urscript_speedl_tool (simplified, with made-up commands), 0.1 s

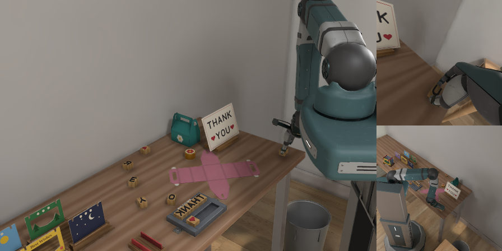R 349 774 1320, -28 95 12, 41 1 91, 15, tips 15 26 124, 15 68 125, 7 44 65. Base. Camera 811, -1 45 89, 100 3 0

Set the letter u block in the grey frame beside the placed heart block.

speedl(in_tool([0.088, -0.127, -0.115, 0.00, -0.02, -0.28]), a=5)
rq_move(254)
set_thumb([0.000, 0.000, 0.000])
set_index([0.000, 0.000, 0.000])
set_middle([0.000, 0.000, 0.000])
set_base([0.000, 0.000, 0.00])
